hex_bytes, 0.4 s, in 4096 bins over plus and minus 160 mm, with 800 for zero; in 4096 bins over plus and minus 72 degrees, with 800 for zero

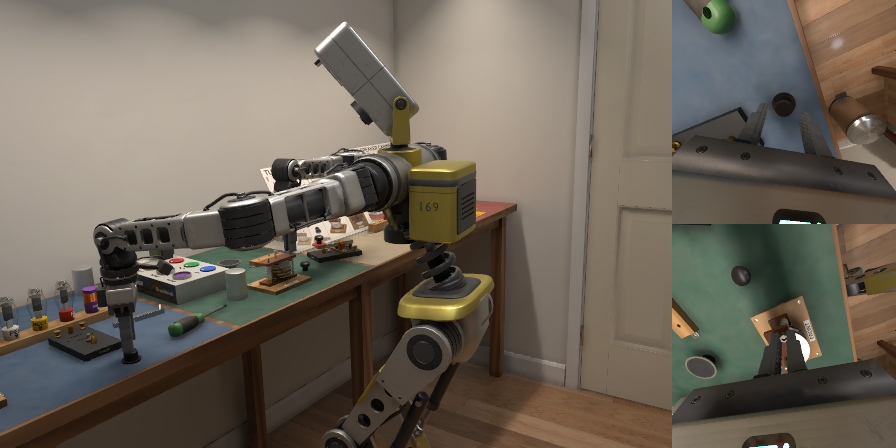R -141 404 1581, 0 100 0, 67 0 -74, 9. L -426 457 1105, 0 100 1, 26 1 -97, 46. Base. Camera 501, -1 21 98, 100 4 0

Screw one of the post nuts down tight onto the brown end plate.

8008058238008007B9FF8800800800800800800959800800800
